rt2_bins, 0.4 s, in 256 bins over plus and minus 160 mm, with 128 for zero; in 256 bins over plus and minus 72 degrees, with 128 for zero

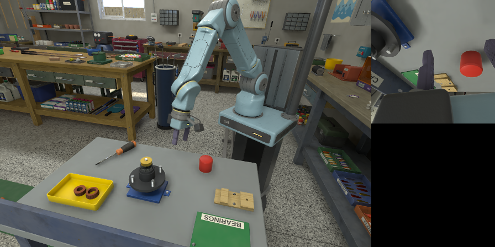R 616 16 114, 26 4 -96, -94 -22 -26, 64. Camera 1024 470 505, -63 -63 -46, -72 70 3

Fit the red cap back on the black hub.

0 97 193 114 121 145 179 28
